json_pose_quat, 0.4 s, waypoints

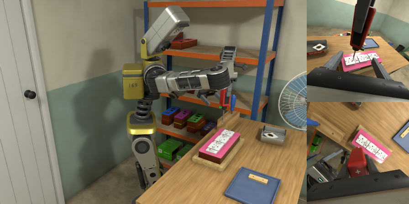R 411 -149 288, 0 0 -100, 16 -99 0, 42. L 375 -97 218, 37 -85 -37, -92 -40 2, 86. Base. Camera -46 -1368 715, 6 93 -36, 100 -7 -1
{"right": {"position": [0.411, -0.149, 0.288], "rotation": [0.002, -0.997, -0.079, -0.002], "gripper": 0.042}, "left": {"position": [0.375, -0.097, 0.218], "rotation": [0.312, 0.697, -0.449, 0.464], "gripper": 0.086}, "base": [0.000, 0.000, 0.000]}

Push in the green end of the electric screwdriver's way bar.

{"right": {"position": [0.393, -0.182, 0.289], "rotation": [0.000, -0.985, -0.172, -0.001], "gripper": 0.032}, "left": {"position": [0.384, -0.160, 0.212], "rotation": [0.339, 0.661, -0.460, 0.486]}}
